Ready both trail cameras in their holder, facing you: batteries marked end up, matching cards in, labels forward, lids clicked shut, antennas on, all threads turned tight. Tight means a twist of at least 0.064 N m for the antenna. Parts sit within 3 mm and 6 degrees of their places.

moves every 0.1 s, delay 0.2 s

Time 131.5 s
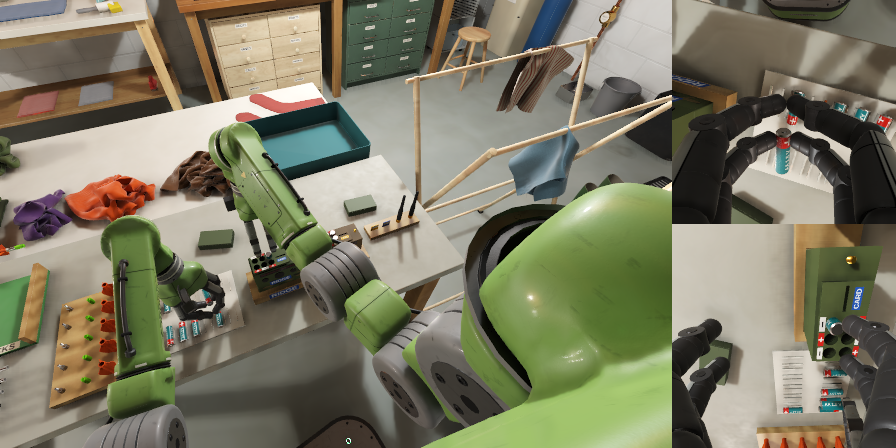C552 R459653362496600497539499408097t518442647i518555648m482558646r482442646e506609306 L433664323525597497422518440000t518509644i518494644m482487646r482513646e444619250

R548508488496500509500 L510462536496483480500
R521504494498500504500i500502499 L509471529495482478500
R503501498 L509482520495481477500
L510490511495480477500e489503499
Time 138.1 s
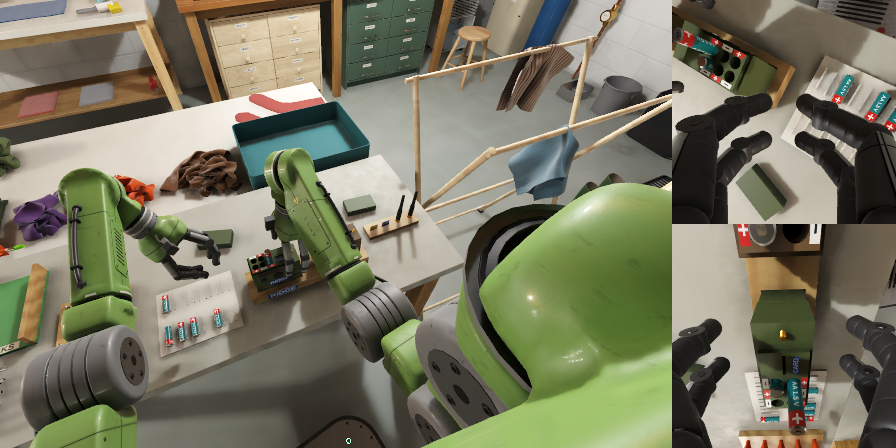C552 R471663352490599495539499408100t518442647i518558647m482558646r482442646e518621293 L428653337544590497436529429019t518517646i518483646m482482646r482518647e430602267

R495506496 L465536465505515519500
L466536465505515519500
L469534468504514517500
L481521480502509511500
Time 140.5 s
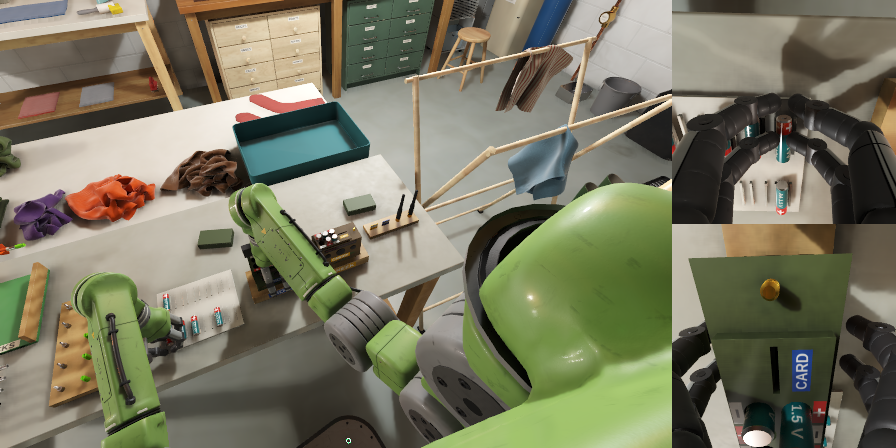C551 R462677350500600500540500408100t518442647i518558647m482558646r482442646e514625293 L405685306500600501408501461004t518510646i518490646m482489646r482510646e441634239

L505501490t500501501i500498501m500500501r500500501
L502501497499500500500t500503502
hold
hold
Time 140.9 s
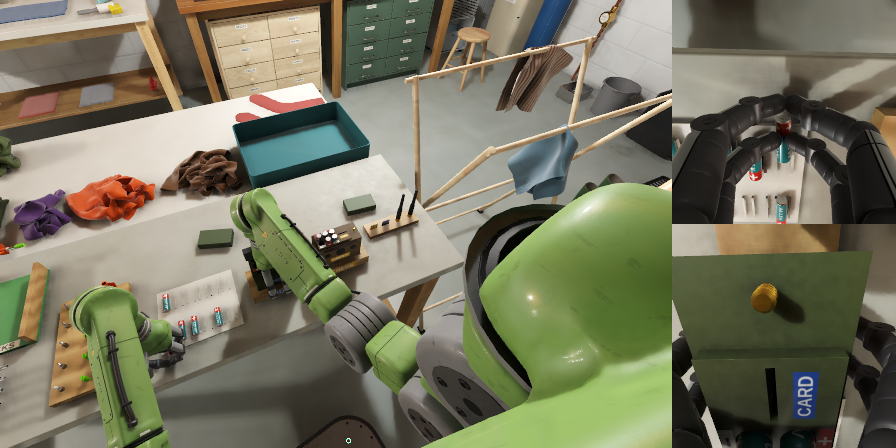C551 R462680350500600500540501408100t518442647i518558647m482558646r482442646e514626293 L408685300500600501408501461000t518508645i518494645m482491646r482509646e444636233

hold
L501502499
hold
hold
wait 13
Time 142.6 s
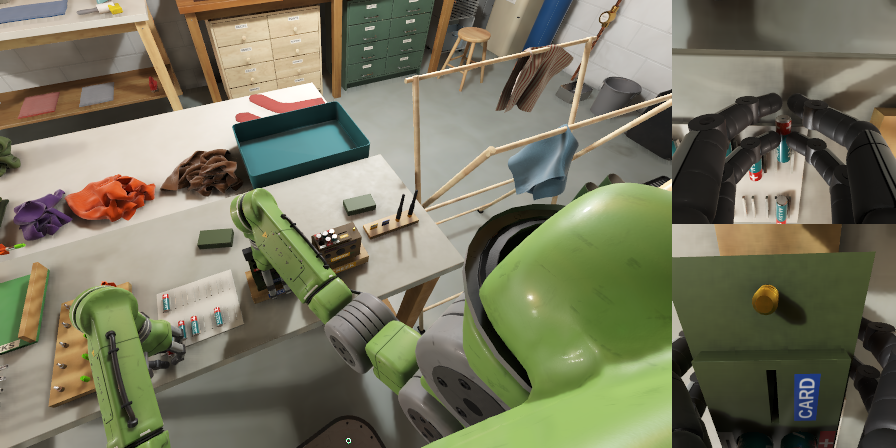C551 R462680350500600500540501408100t518442647i518558647m482558646r482442646e514626293 L408685300500600501408500461003t518510647i518491646m482490647r482510647e444636233

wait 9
R502508498
hold
hold
hold
hold
R502504497
R502486498 Lt500506500i500494501m500494501r500507501
R502465498 Lm500493501r500508501
R501450499 Li500494500m500492500r500508500
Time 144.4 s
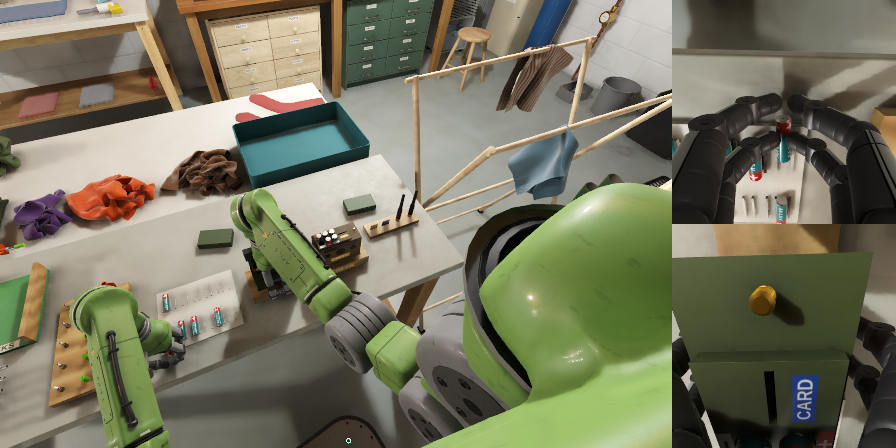C551 R463679349500600500540500408100t518442647i518558647m482558646r482442646e514626293 L408685300500600501408500461004t518510647i518490646m482490647r482510647e444636233

R500449499 L501500498m500497500r500503500
R497451503 L503502495500498500500m500500499r500500499
R491458509 L505504493500497500500r500498500
R481476521e479473523 L503503495
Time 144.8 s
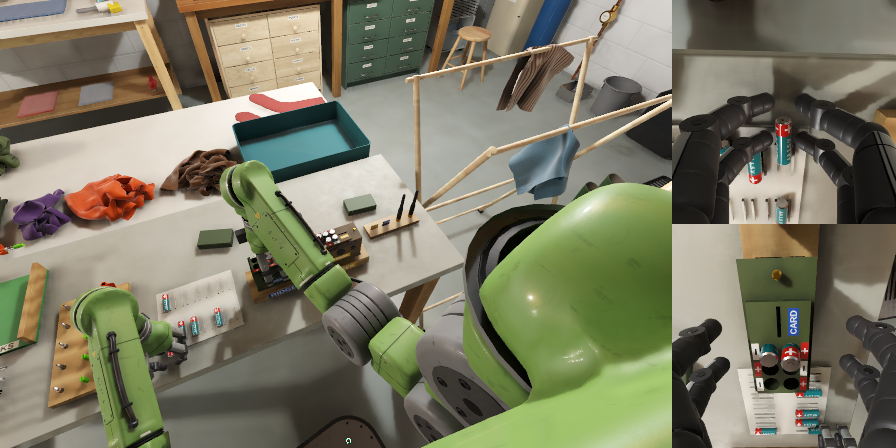C552 R463659349500600500540500408100t518442647i518558647m482558646r482442646e514619293 L408686299500600500408500460016t518516647i518484647m482483647r482518647e445636232

R473495530 L501501498r500499500
R481502522
hold
L501501498
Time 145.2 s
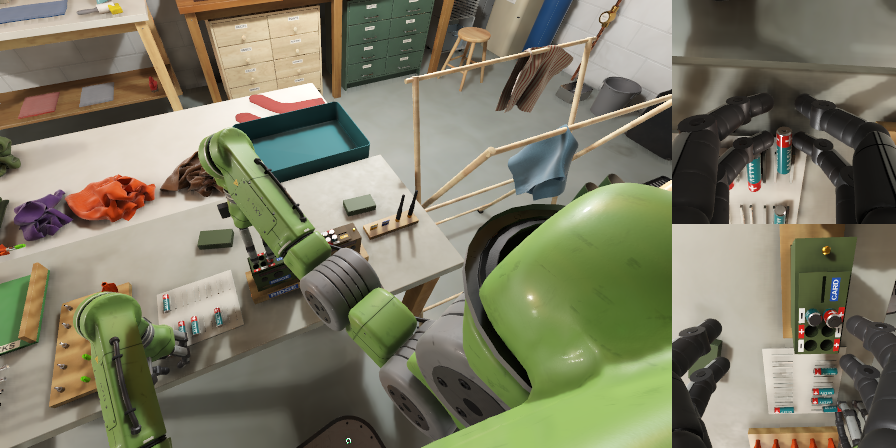C551 R454651359501600499540499408100t518442647i518558647m482558646r482442646e505608303 L409687298500600500409500458016t518516647i518484646m482484646r482515646e446636230

hold
hold
hold
R499501500 Lm500500501r500502501
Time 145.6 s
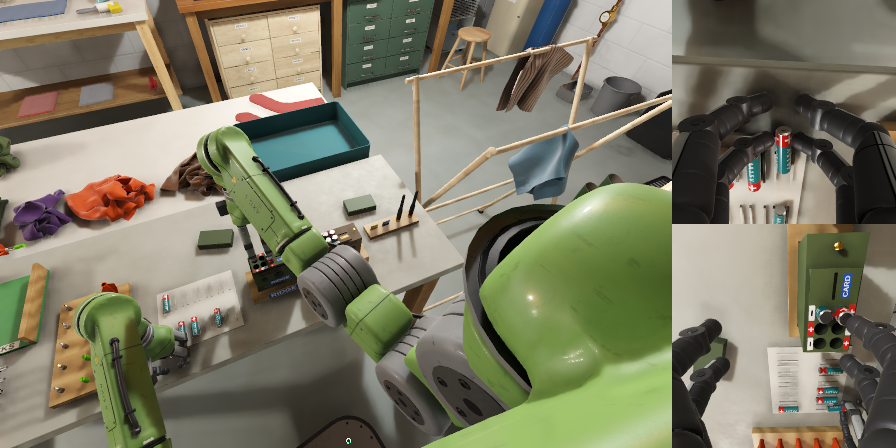C552 R454651359500600500540500408100t518442647i518558647m482558646r482442646e504608304 L409687297500600500409500458016t518516647i518484646m482484646r482515646e446636230

R499502500
R500501500 Lm500499501
hold
Lr500502501
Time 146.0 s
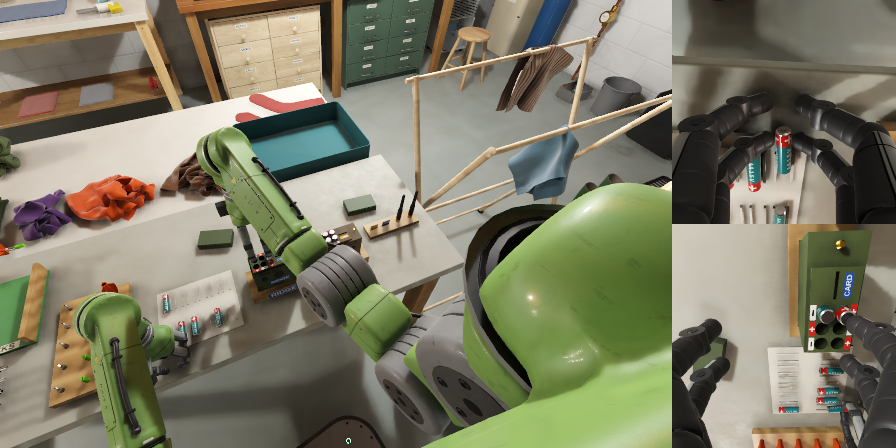C552 R453652359500600500540500408100t518442647i518558647m482558646r482442646e504608304 L409687297500600500409500458016t518516647i518484646m482485646r482515646e446636230

hold
R500503499 Lt500496500i500505500m500504500r500497500
R500508499 Lt500496499i500505499m500505499r500495499
R500512499 Lt500494498i500508497m500509497r500491497
R501513499 Lt500495498i500507497m500508497
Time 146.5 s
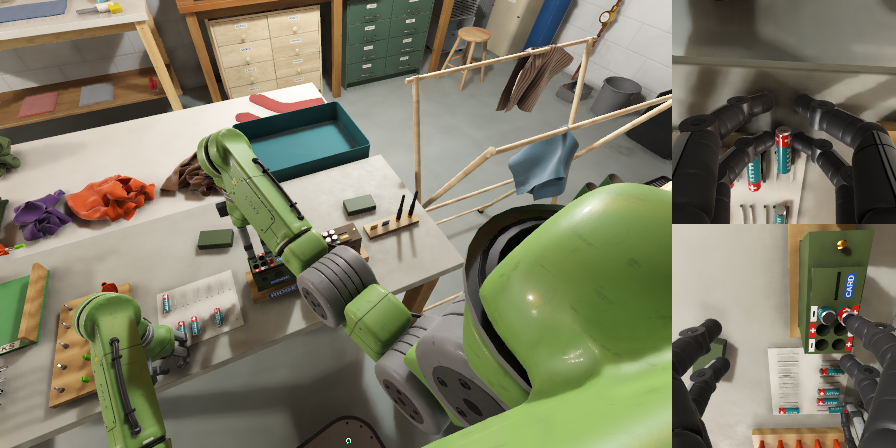C552 R453653359500600500540500408100t518442647i518558647m482558646r482442646e504608304 L409687297500600500409500458013t518514647i518486647m482486647r482515647e446636230

R502517498i500498501 Lt500495498i500506498m500509497r500491497
R502521498i500495502 Lt500497499
R502521499i500494503 L503489505500498499500
R502516499i500492503 L507468512499496496500i500501500
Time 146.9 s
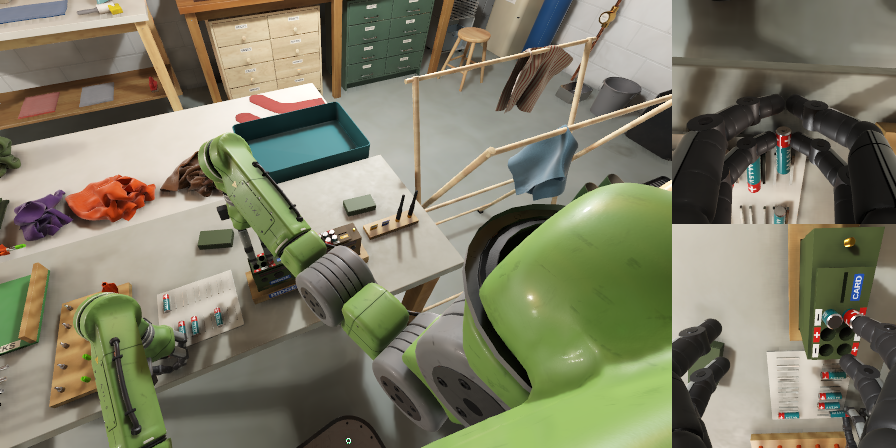C551 R453657360501600499540498408105t518442647i518563644m482558646r482442646e503610305 L409687298500600500409500458000t518508645i518493644m482487646r482513646e445637231

R503504498i500488505 L512456524498494492500m500508497r500492497
R505485498503500503500i500483506 L518459535497491488500
R516479497502500506500i500485504 L523463542496488486500
R534490494499501510500i500497501 L525464542496488485500
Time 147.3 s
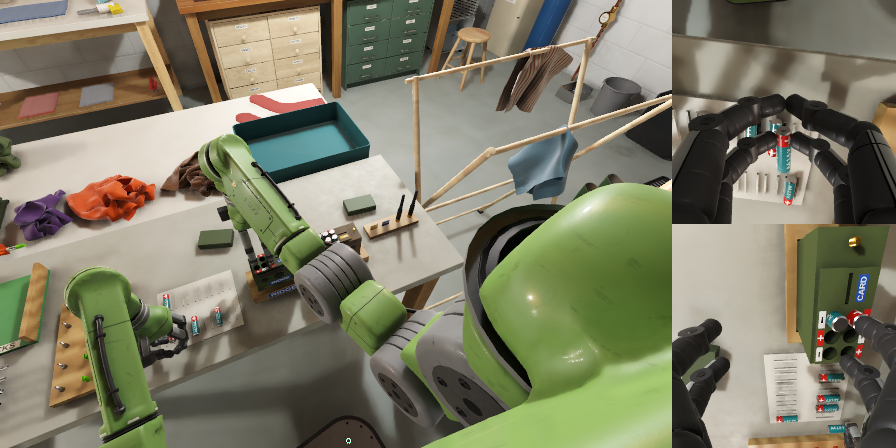C551 R454657360502600497540496408103t518442647i518561646m482558646r482442646e503609306 L413674305509600499413507451000t518508645i518493644m482487646r482513646e443630237

R548504491497500513500i500503499 L525464540497488485500
R553510490496500513500i500506498 L526464540498487485500
R540509492496500510500e521512491 L525465541498487485500e488459536
R518504496e510506498 L523467542497487484500e488461536
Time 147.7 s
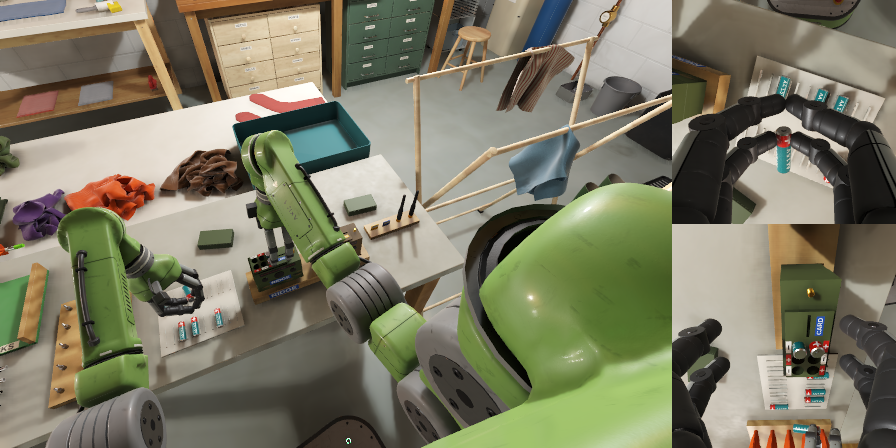C552 R469654357487599495540500408097t518442647i518554648m482558646r482442646e515613299 L425659323531595496427521435000t518508645i518493644m482487646r482513646e437613253

L521471538497486482500e488471531
R499502499 L519478530496484480500e488485521
L517484520496482478500
Re500496502 L515491511496480477500e490509499
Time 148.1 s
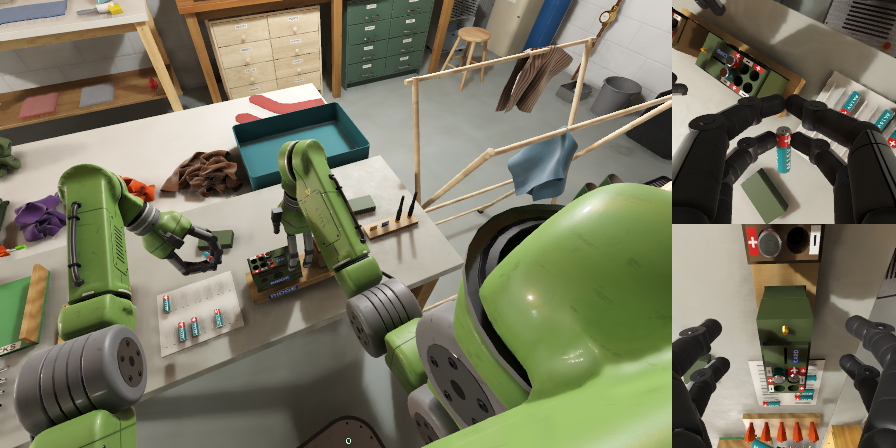C552 R475657355481598492540500408100t518442647i518558646m482558646r482442646e522619295 L435646341554584500449533421000t518508645i518493644m482487646r482513646e432598268

L513496504496480477500e492518491
L512501499495481477500
L511502498495481477500
L510503498495481476500
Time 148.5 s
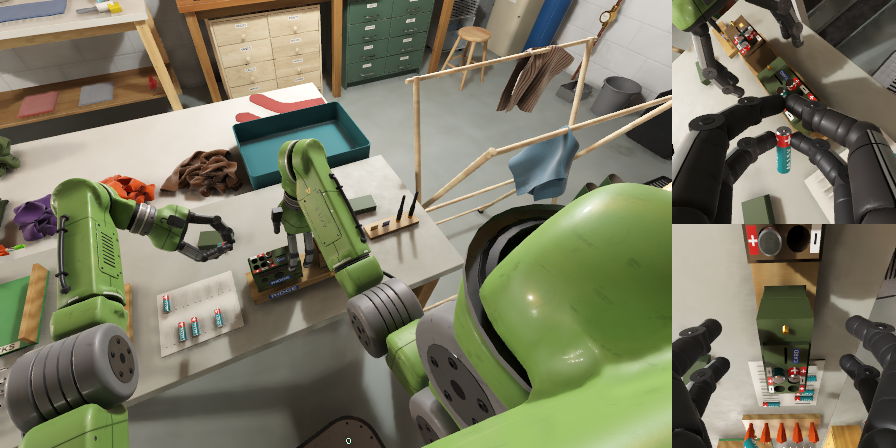C552 R476657355481598492540500408100t518442647i518558646m482558646r482442646e523618295 L443641346578562513486538408000t518508645i518493644m482487646r482513646e428599269

L510503498495481476500
L511503498495481477500
L512502497495481477500
L512502496495481477500
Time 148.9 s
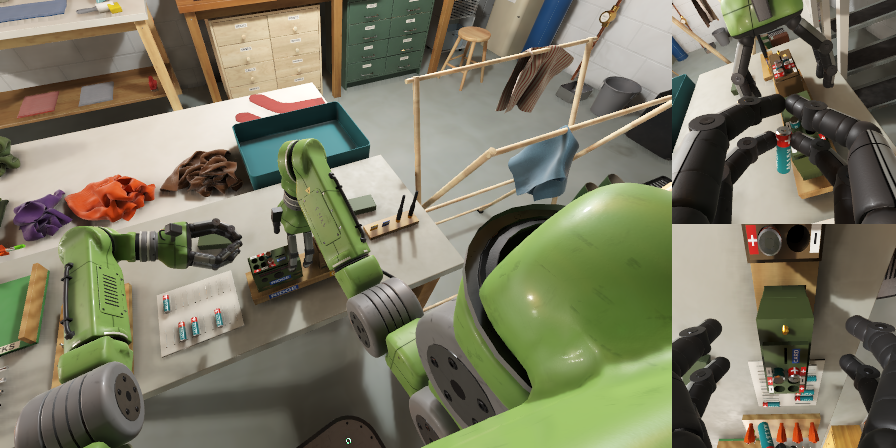C552 R476657355481598492540500408100t518442647i518558646m482558646r482442646e523618295 L448642346588534534525528407000t518508645i518493644m482487646r482513646e429608259

L515505499496482479500
R500499499 L520510505496484481500
L517511506497489485500
L509506503499495493500
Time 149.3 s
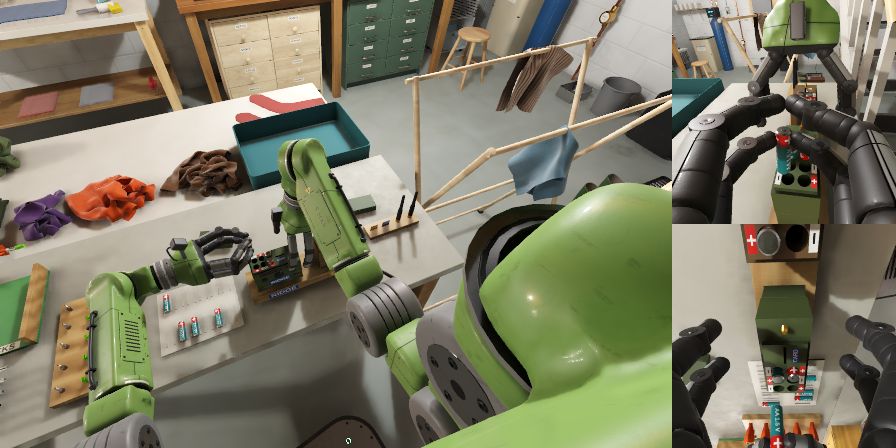C552 R476656355481598492540500408100t518442647i518558646m482558646r482442646e522618295 L453643348582509556556507417000t518508645i518493644m482487646r482513646e436618247

hold
hold
L500500498
hold
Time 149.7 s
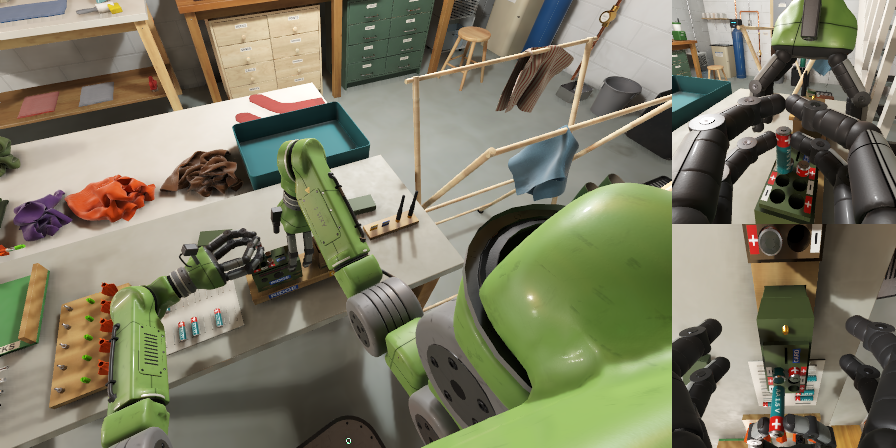C552 R475657355481598492540500408100t518442647i518558646m482558646r482442646e522618295 L457645349578502562562500422000t518508645i518493644m482487646r482513646e440622243

hold
R501499499 L500500498
R501499499
hold
hold
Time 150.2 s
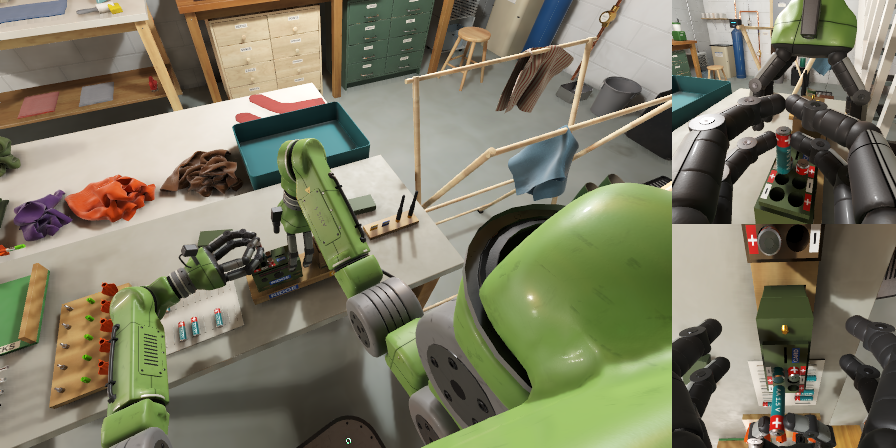C552 R476656355481598492540500408100t518442647i518558646m482558646r482442646e522618295 L456645349578502562562500422000t518508645i518493644m482487646r482513646e440622243

L500501498
L499503498501500500500
L499504498
L499503499501500500500
L499503499
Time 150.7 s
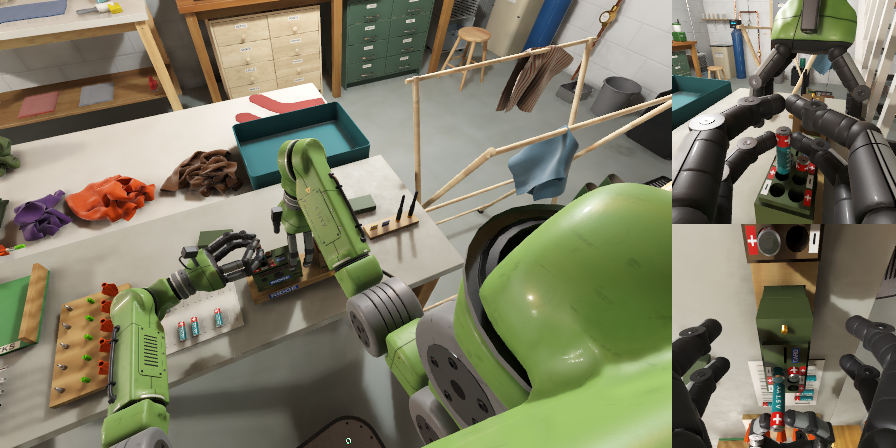C552 R476656355481598492540500408100t518442647i518558646m482558646r482442646e522618295 L456647349578502562562500422000t518508645i518493644m482487646r482513646e440622243

L500503499
L501502499
L501502499
hold
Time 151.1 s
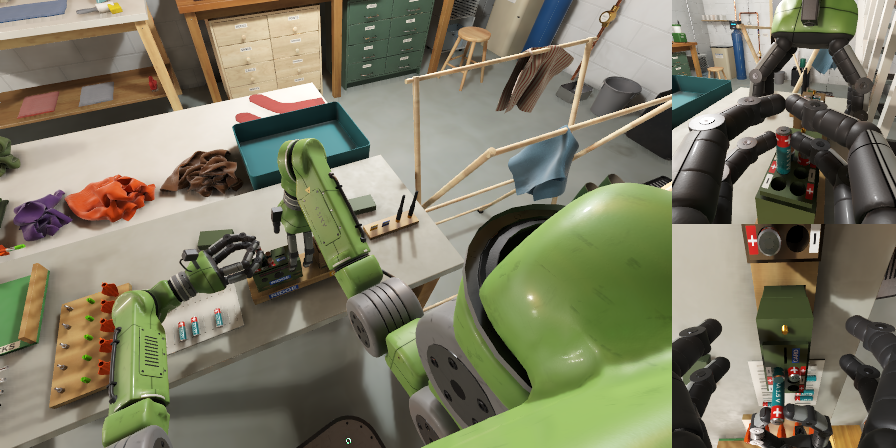C552 R476656355481598492540500408100t518442647i518558646m482558646r482442646e522618295 L456648349578501562562501422000t518508645i518493644m482487646r482513646e439623244

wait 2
Lt500502500i500498500m500505498r500495498
Lt500506502i500493502m500499500r500500499
Lt500509502i500490502m500496500r500504500
Li500491502m500495500r500504500
Lr500504501
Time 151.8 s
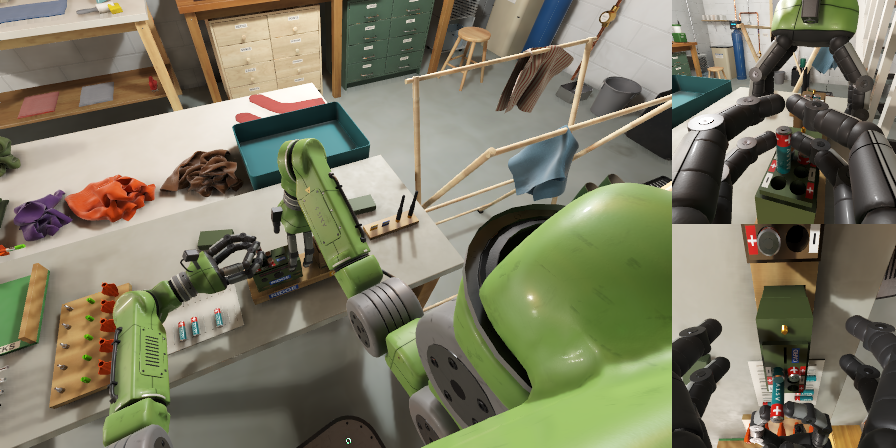C552 R476656355481598492540500408100t518442647i518558646m482558646r482442646e522618295 L456649349578501562562501422002t518510645i518492644m482487646r482513646e439623244

hold
Lr500501500
hold
hold
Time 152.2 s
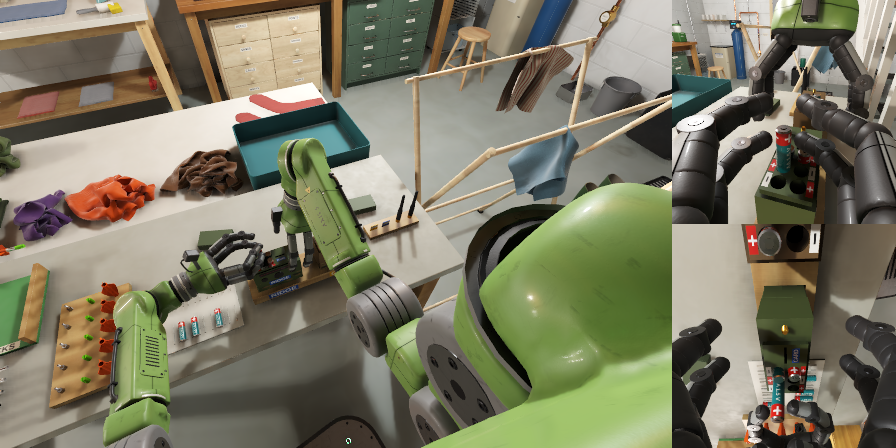C552 R476656355481598492540500408100t518442647i518558646m482558646r482442646e522618295 L456649349578501562562501422018t518517647i518483646m482482646r482518646e439623244

hold
Lm500501500
L499499498
L491498493501501502500
L484496489502504505500
L484495492503511512500
L487494498504518519500
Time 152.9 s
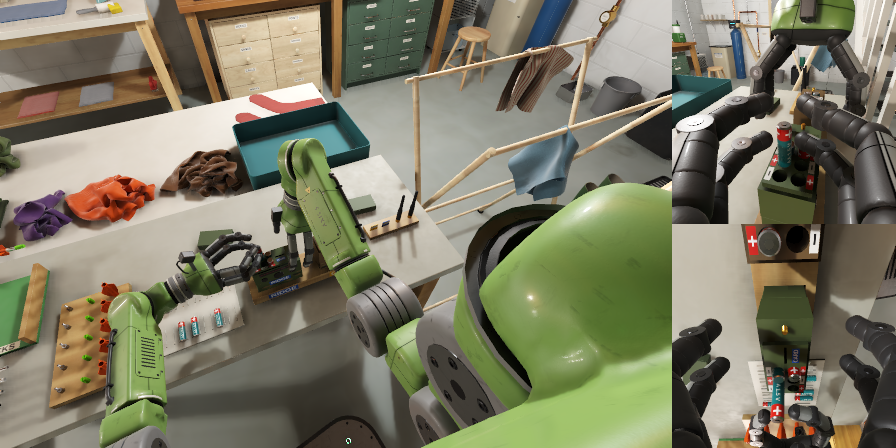C552 R476656355481598492540500408100t518442647i518558646m482558646r482442646e522618295 L453649347579503561561503421018t518517647i518483646m482483646r482518646e439623244

R500499499 L488494502505520522500
L489494502505520522500
L490494501505521523500
L490493501506521523500
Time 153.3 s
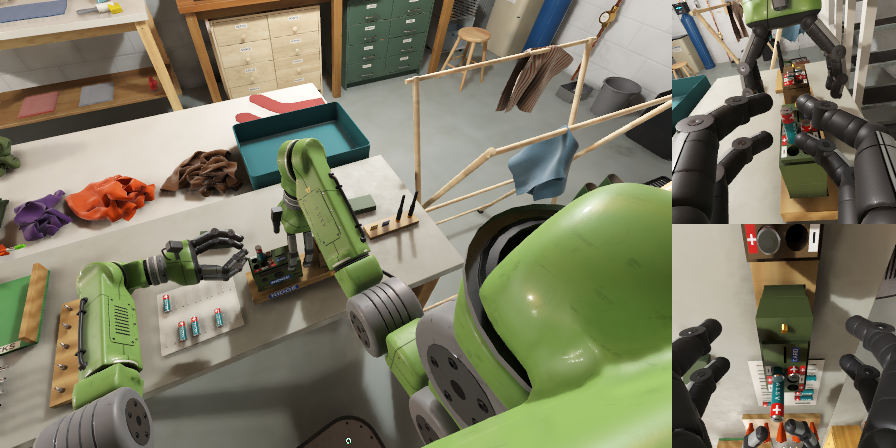C552 R476656355481598492540500408100t518442647i518558646m482558646r482442646e523618295 L448647346589522540535522409018t518517647i518483646m482483646r482518646e431616254

L491492500506520523500
L491493500505520523500
L489495500505520523500
L487497500505520523500
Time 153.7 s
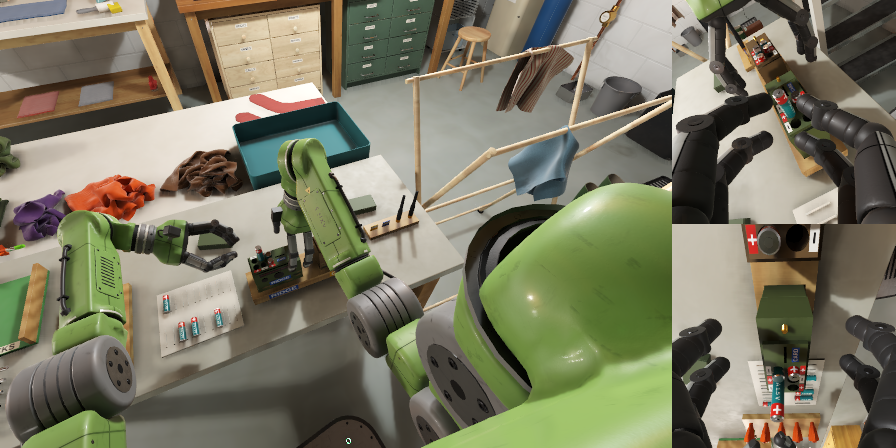C552 R476656355481598492540500408100t518442647i518558646m482558646r482442646e523618295 L443645346585550516496536407018t518517647i518483646m482483646r482518646e426604266

L484501498505520523500
R497502498500500499500 L479506496505520522500
R479513491502500494500 L470517492505519521500
R460525484505500488500 L462526490505518520500
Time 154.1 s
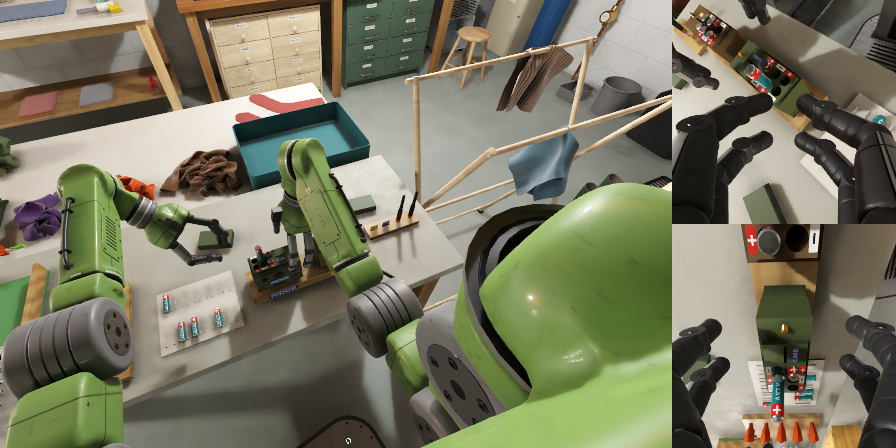C552 R476656355481598492540500408100t518442647i518558646m482558646r482442646e523618295 L435646345565576497456534417018t518517647i518483646m482483646r482518646e426595275

R457532483506500487500 L456532488505517519500
R464531486505500490500 L453534487505516518500
R481519492503500495500 L455535486505515517500
R495505496 L457535487505515518500
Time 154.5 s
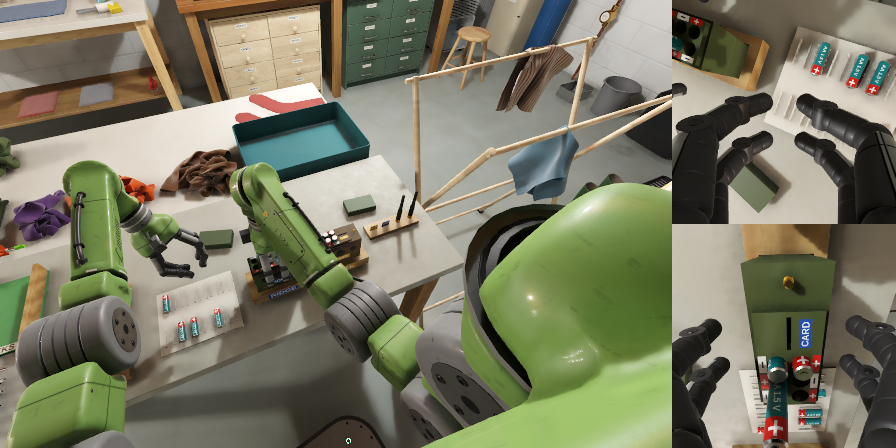C552 R461668350497600498540499408100t518442647i518558646m482558646r482442646e514620294 L417659341538592489426522436018t518517647i518483646m482483646r482518646e426598278

L457535487505514518500
L460533487504513517500
R502499500 L475521492503509511500
hold
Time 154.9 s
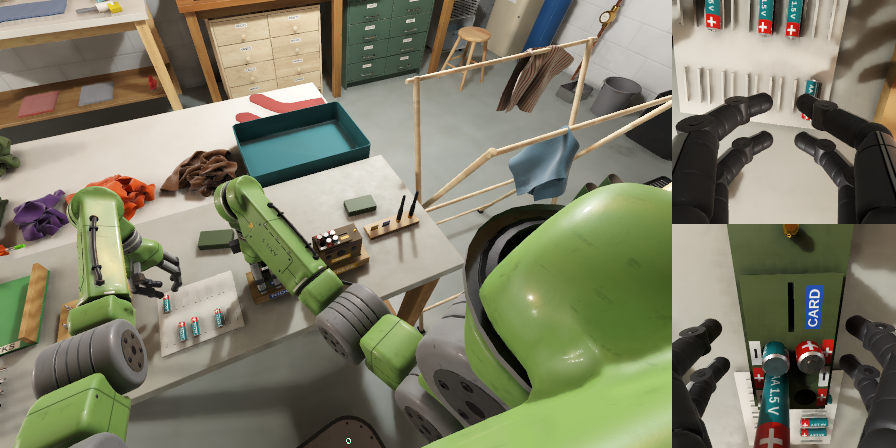C552 R458671348500600500540500408100t518442647i518558646m482558646r482442646e511622294 L397674336511599489411505455018t518517647i518483646m482483646r482518646e425609274

hold
hold
hold
hold
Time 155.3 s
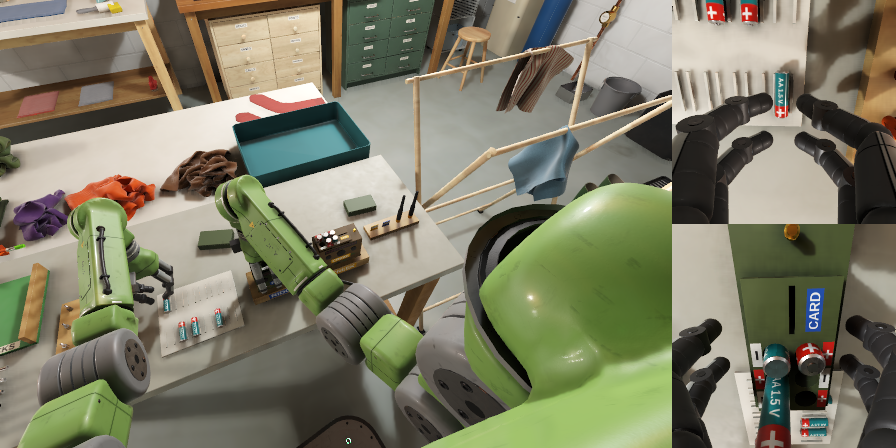C552 R458671349500600499540500408100t518442647i518558646m482558646r482442646e511622294 L392678335504599490408500461018t518517647i518483646m482483646r482518646e425612272

hold
L502499499
hold
hold
hold
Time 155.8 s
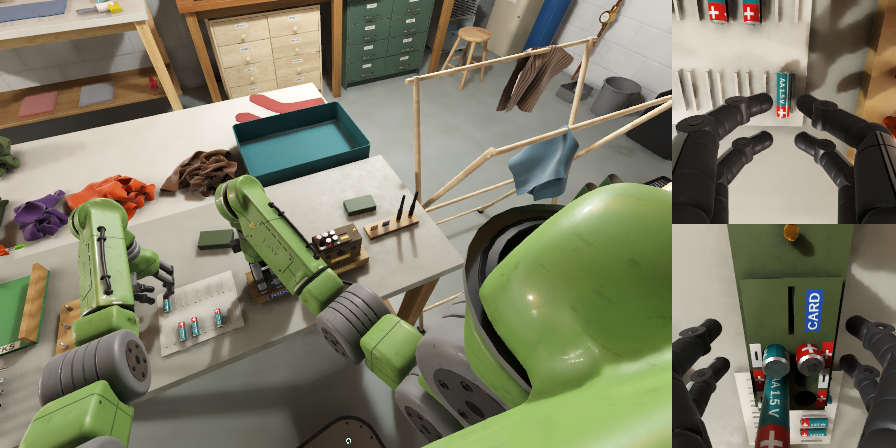C552 R458671349500600499540500408100t518442647i518558646m482558646r482442646e511622294 L393678335504599491408500460018t518517647i518483646m482483646r482518646e425612272

R500503499 L505503490t500495500i500504500m500504500r500496500
R500508500 L508508483
R501509499501500500500 L509512480t500495500i500504500m500504500r500496500
R502509499 L508511483t500496500i500504500m500505500r500496500
R502515498 L505511489i500504500r500496500
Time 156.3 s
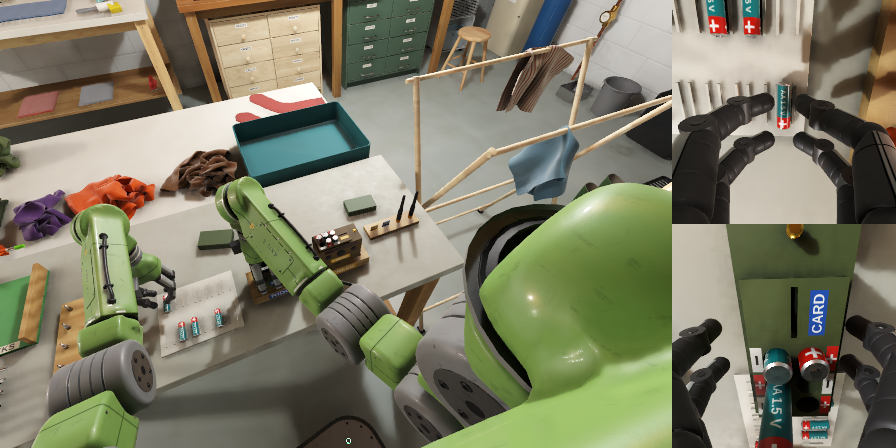C552 R458673349500600499540500408100t518442647i518558646m482558646r482442646e511622294 L394680331504599491408500461013t518514647i518485646m482485646r482515646e427617268

R502521499 L503511495t500497499i500505499m500505499r500495499
R502526499 L503507494t500499500i500501500m500501500r500499500
R502528500 L505503490r500499500
R503522499 L504501492t500501501i500500501r500500501
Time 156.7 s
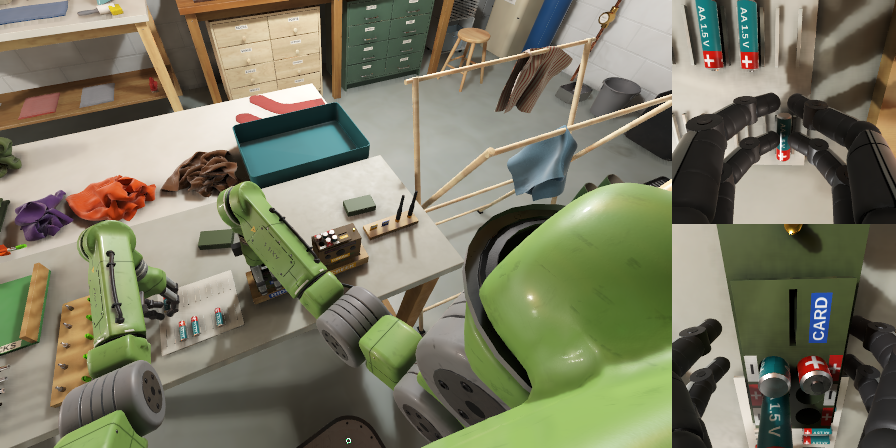C551 R457676350499600501540502408100t518442647i518558646m482558646r482442646e511624295 L396685327504600491408500460004t518510646i518490646m482490646r482511646e429622265

Lt500501500
hold
hold
hold
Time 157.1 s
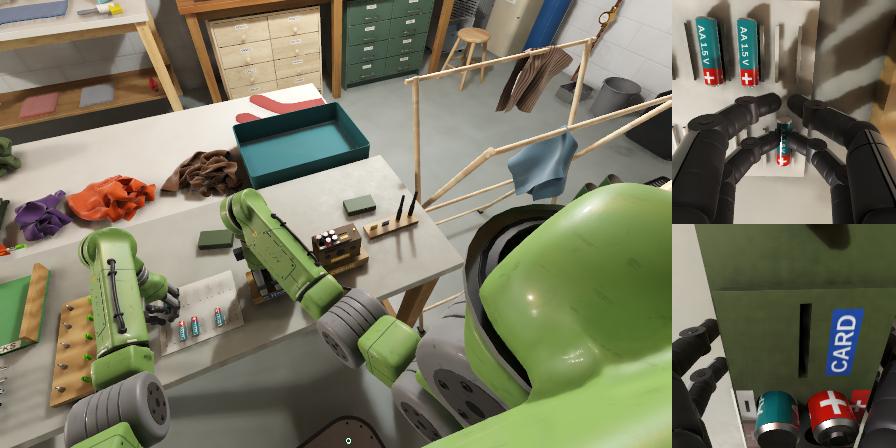C551 R457680350499600501540502408100t518442647i518558646m482558646r482442646e511626294 L397685324504600491408500460004t518510647i518490647m482490646r482510646e430625262

Lr500499500
R503511498 Lt500503500i500497500m500497501r500502500
R503516498 Lt500506500i500494500m500493501r500506500
R503521497 Lm500492500r500507500
R503519497 Lm500496500r500507500
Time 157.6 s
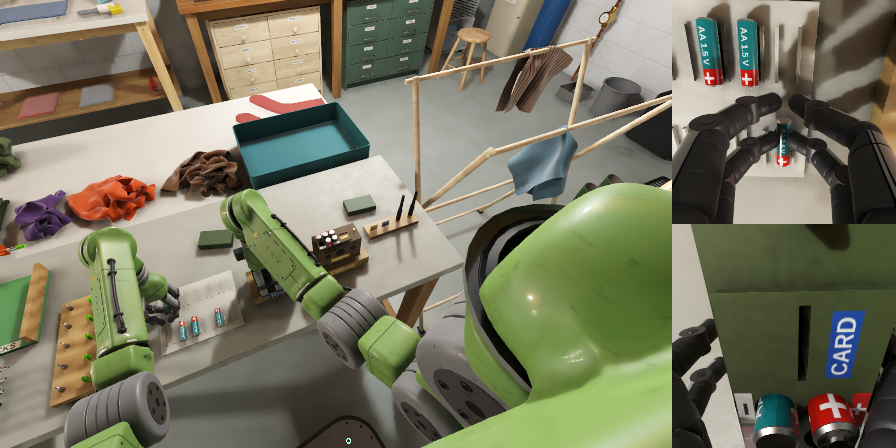C551 R457681350499600502540502408100t518442647i518558646m482558646r482442646e511626294 L397685324504599491408500460006t518512646i518489647m482489647r482511647e430625262

R504512498 L500500500r500502500
R504491499 L501503497500499500500m500501500
R503468499 L503505494r500498500
R501449500 L503502495
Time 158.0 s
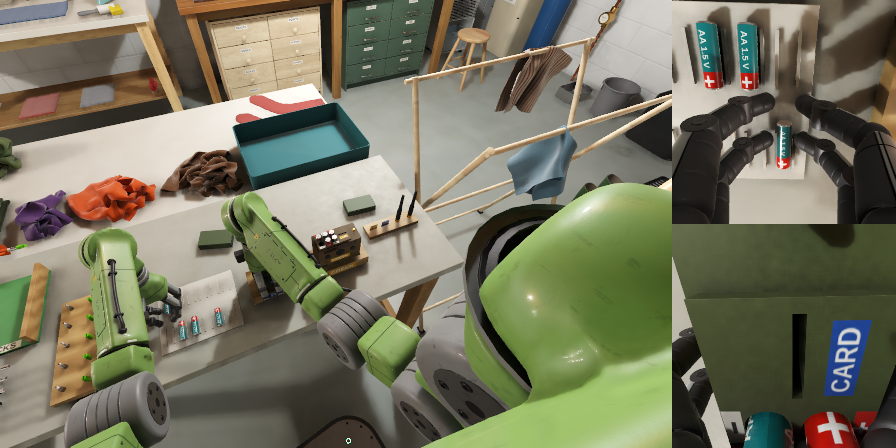C551 R457682350499600501540501408100t518442647i518558646m482558646r482442646e511626295 L398686324504599491408500460016t518516646i518485647m482483647r482518647e430625262

R501444499 Lr500499500
R496448503 Lm500497501
R489456512
R479476526
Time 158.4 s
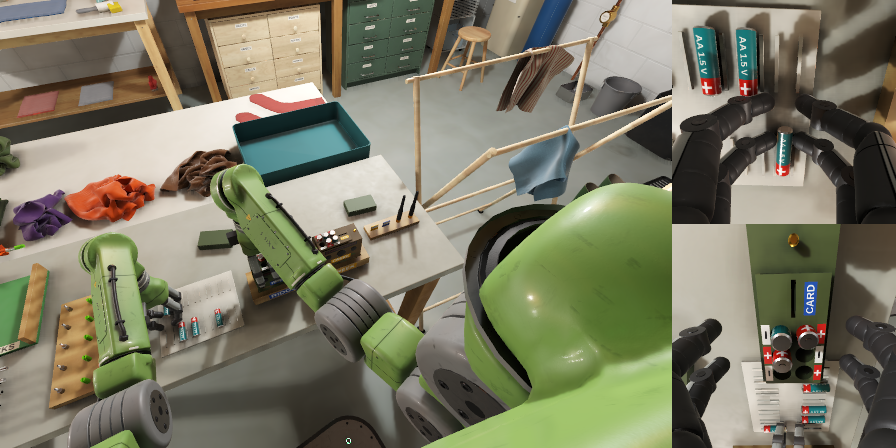C552 R458661349499600501540501408100t518442647i518558646m482558646r482442646e511619294 L399687321504599491409500460016t518516646i518484647m482486646r482516647e432626258

R472495534
R480501524
R494500508
Lm500499500
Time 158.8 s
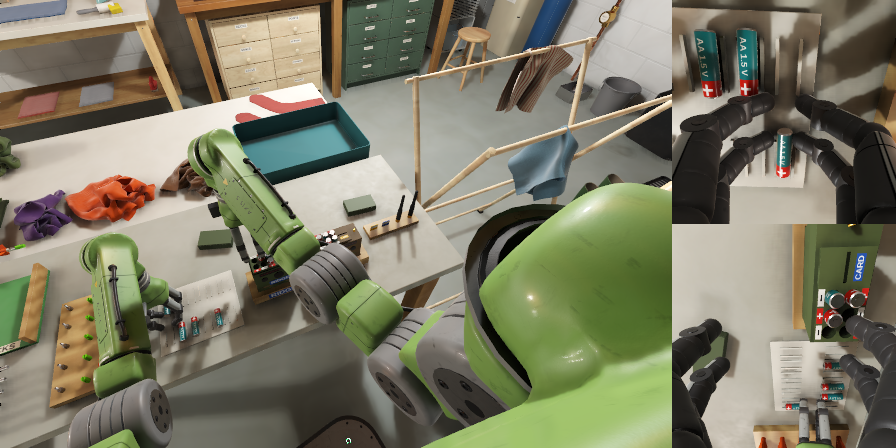C552 R448653361500600499540499408100t518442647i518558646m482558646r482442646e501609305 L399687322504599491408500460016t518516646i518485647m482484646r482516647e432626258

R502499498
hold
hold
R500501500 L499500500
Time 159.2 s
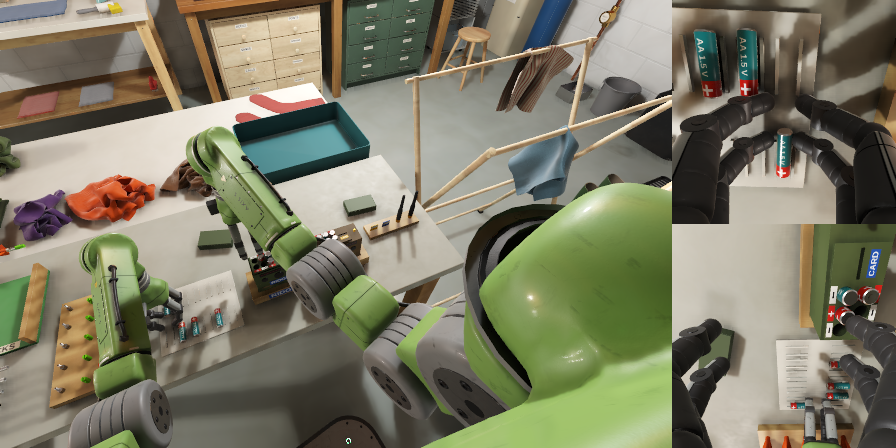C552 R448653361500600500540500408100t518442647i518558646m482558646r482442646e500608306 L399687322504599491408500460016t518516646i518485647m482484646r482516647e432627258

R500501500 L499501500
Lm500500501
hold
Lr500501500
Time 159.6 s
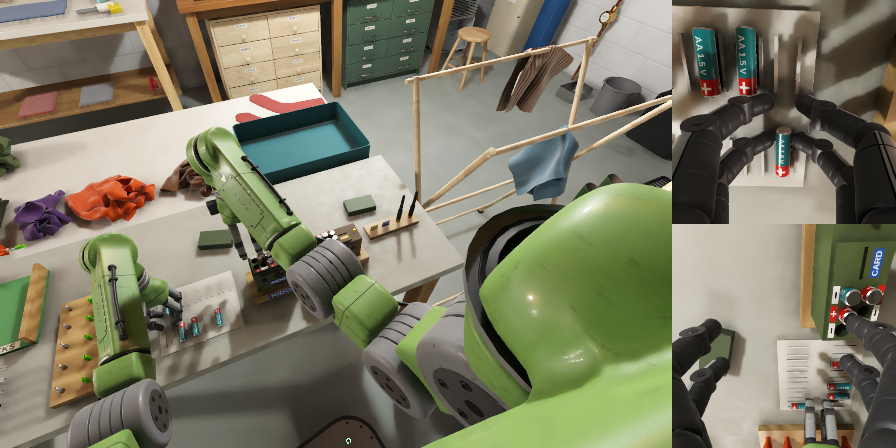C552 R447654362500600500540500408100t518442647i518558646m482558646r482442646e499608307 L398687322504599491408500460016t518516646i518485647m482484646r482515646e431626259

hold
R500503500 Lt500495500i500504500m500504500r500496500
R500508500 Lt500497499i500506498m500505499r500495499
R501512499 Lt500495498i500510496m500508497r500491497
R501512499 Lt500495498i500509497m500509497r500491497
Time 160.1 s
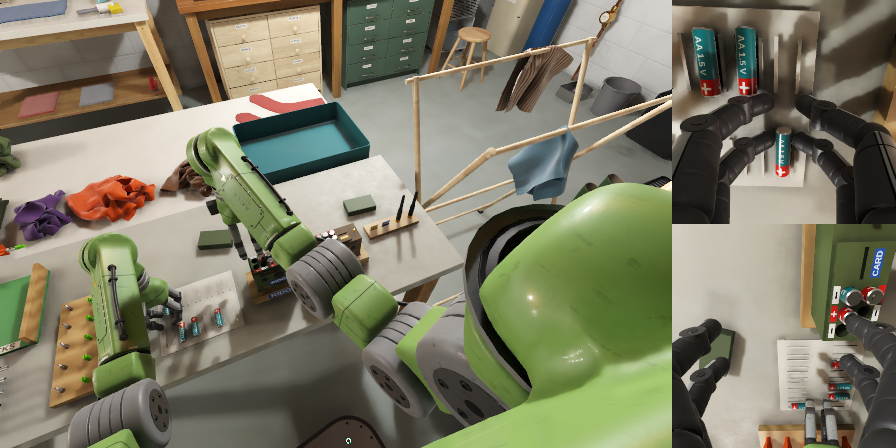C552 R447654362500600500540500408100t518442647i518558646m482558646r482442646e499609307 L398687322504600491408500460014t518515646i518485647m482485646r482515646e431626259

R501517498 Li500506498m500509497
R502522498i500498502
R502522497i500496503 Lt500499500
Ri500495504
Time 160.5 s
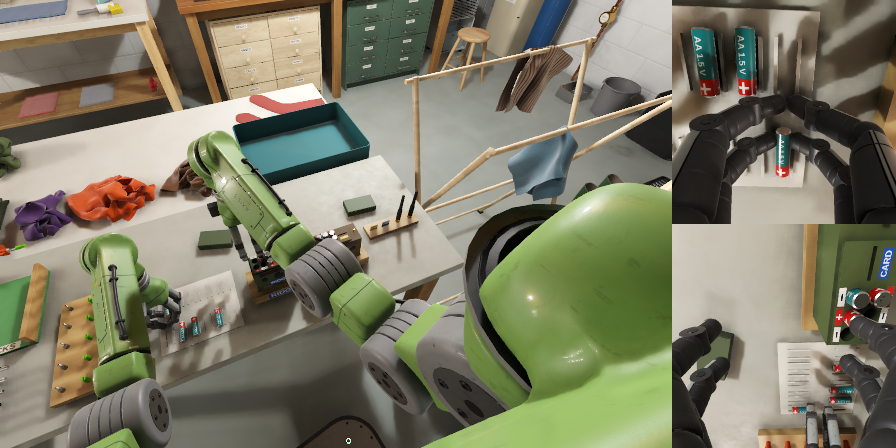C551 R447657363501600499540499408103t518442647i518561644m482558646r482442646e498609308 L398687322504600491408500460000t518509645i518495644m482487646r482513646e431626259

R504508496i500494505
R506487497i500493505
R518479500503501504500i500495504
R538484505502501506500i500499501 L501500499
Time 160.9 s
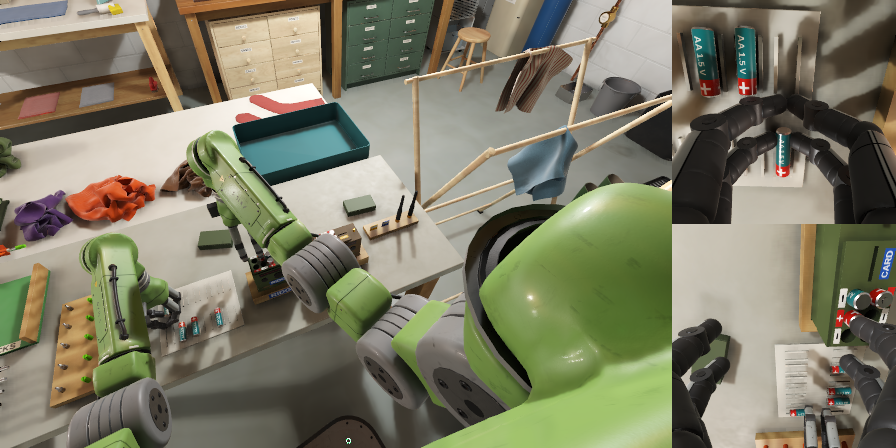C551 R447657363503600497540496408101t518442647i518559645m482558646r482442646e497608309 L398687322504600491409500460000t518509645i518495644m482487646r482513646e431626260

R554498506500500506500i500502499 L505487502500498498500e498497503
R559503507498500506500e537508491 L512465506500495494500e496491510
R559504507498500505500 L522452513500490490500
R558504507498500505500i500501499 L531454519499485485500
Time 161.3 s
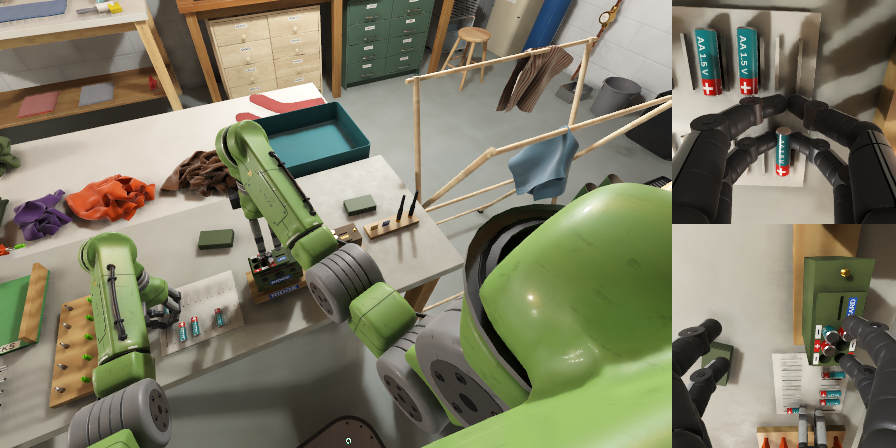C552 R462652364496600498540500408098t518442647i518556648m482558646r482442646e509610305 L399685322506599491409501459000t518509645i518495644m482487646r482513646e431626259

R557505506498500504500 L537459522499483481500
R556505506498500504500 L539460523500482479500
R556505506498500504500 L540461523500482479500
R556504506498500504500 L540460523500482479500
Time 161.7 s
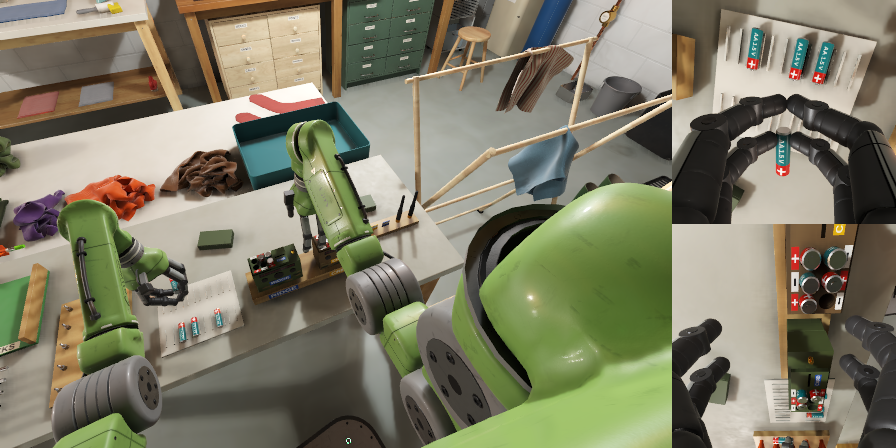C552 R487654367487599495540501408100t518442647i518558647m482558646r482442646e523613301 L412666330527596494421519441000t518509645i518495644m482487646r482513646e429616265

R544503505498500503500 L541462522500481479500
R520502501 L541468519500480478500
R504500499 L540477515500479476500
L537486510500478475500
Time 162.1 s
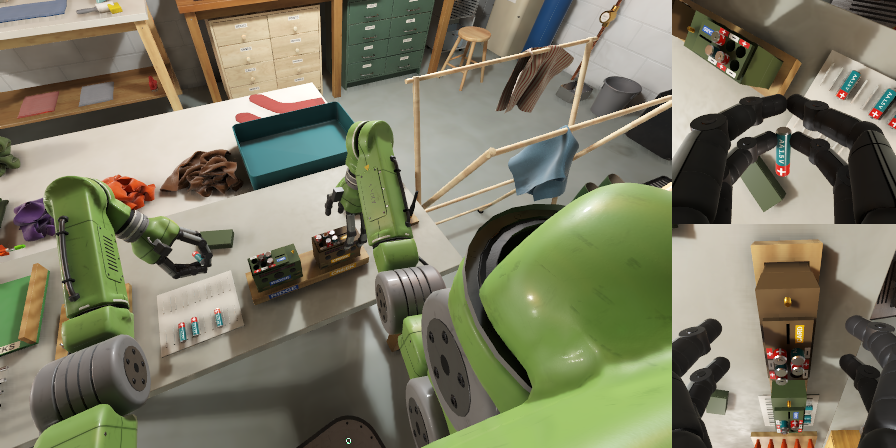C552 R509656370481598492539500408100t518442647i518558647m482558646r482442646e533613300 L430649341555584506449539423000t518509645i518495644m482487646r482513646e428607268

L535493506500478475500
L535498504501479476500
L536500503501479476500
L537501503501478476500
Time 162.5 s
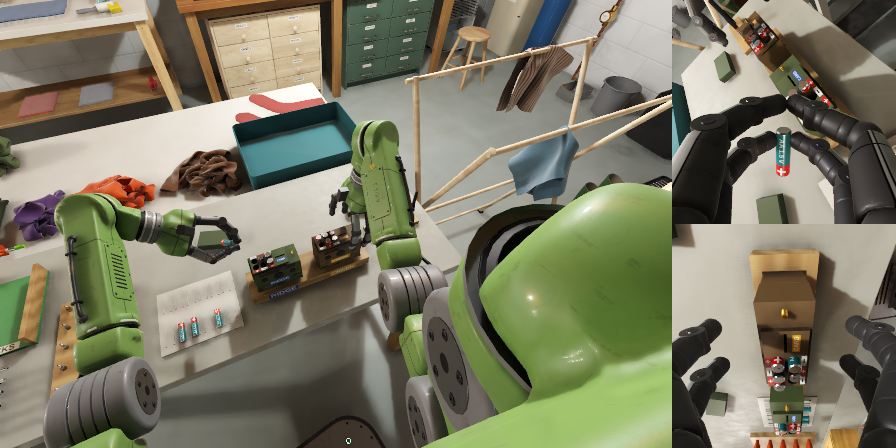C552 R510656370481598492540500408100t518442647i518558647m482558646r482442646e533613300 L447642347575560527492549413000t518509645i518495644m482487646r482513646e433614261

L537502503500478476500
L536503502500479476500
L536503502501478476500
L535502503501478476500
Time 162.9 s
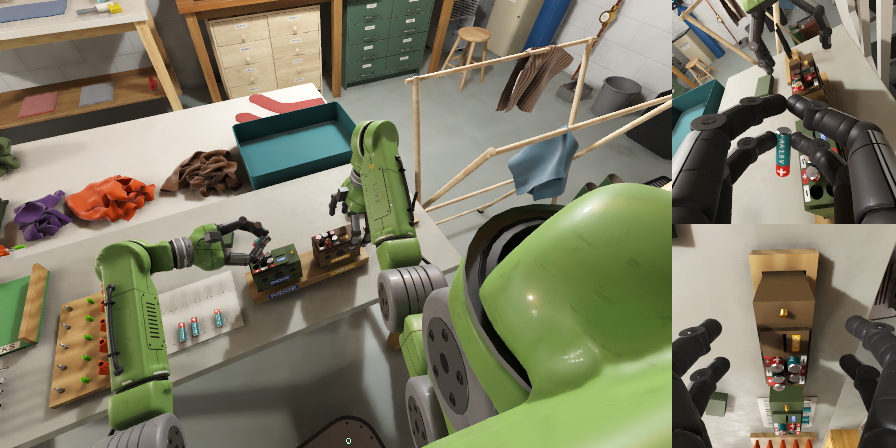C552 R510656370481598492540500408100t518442647i518558647m482558646r482442646e533613301 L463641350579533552536544418000t518509645i518495644m482487646r482513646e442627246

L536501503501478476500
L537502502501478476500
L536505505501479478500
L534509511501482480500
